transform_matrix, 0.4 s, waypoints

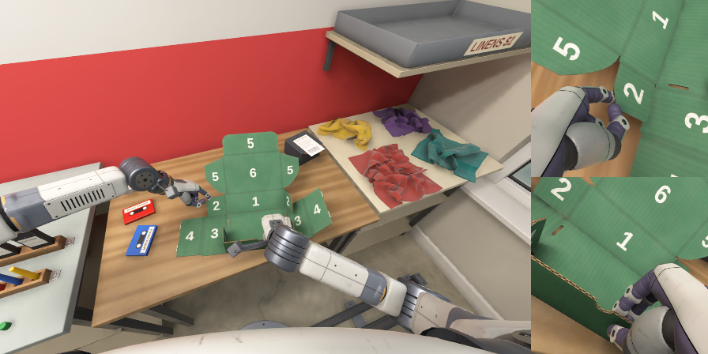R 374 -29 794, -2 0 -100, 100 7 -2, 0, tips 14 40 122, 20 52 124, 3 52 122, -10 42 56, -22 42 51. L 494 218 789, -26 0 -96, -75 63 20, 0, tips 33 -78 94, 28 -110 121, 5 -41 64, -10 -37 59, -22 -37 55. Base. Camera 125 -4 1379, 65 -3 -76, -5 -100 0
right matrix: -0.075 0.997 -0.024 0.374 0.997 0.075 0.001 -0.029 0.003 -0.024 -1.000 0.794; gripper: 0.000; thumb: 0.014 0.040 0.122; index: 0.020 0.052 0.124; middle: 0.003 0.052 0.122; ring: -0.010 0.042 0.056; little: -0.022 0.042 0.051
left matrix: -0.605 -0.751 -0.264 0.494 -0.778 0.628 -0.002 0.218 0.168 0.204 -0.965 0.789; gripper: 0.000; thumb: 0.033 -0.078 0.094; index: 0.028 -0.110 0.121; middle: 0.005 -0.041 0.064; ring: -0.010 -0.037 0.059; little: -0.022 -0.037 0.055
base: 0.000 0.000 0.000

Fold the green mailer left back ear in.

right matrix: -0.073 0.997 -0.033 0.372 0.997 0.073 -0.005 -0.030 -0.003 -0.034 -0.999 0.783; thumb: 0.019 0.069 0.107; index: 0.020 0.039 0.118; middle: 0.005 0.040 0.117; ring: -0.011 0.042 0.057; little: -0.021 0.041 0.051
left matrix: -0.607 -0.749 -0.266 0.467 -0.777 0.630 -0.001 0.182 0.169 0.206 -0.964 0.814; thumb: 0.033 -0.078 0.095; index: 0.029 -0.110 0.122
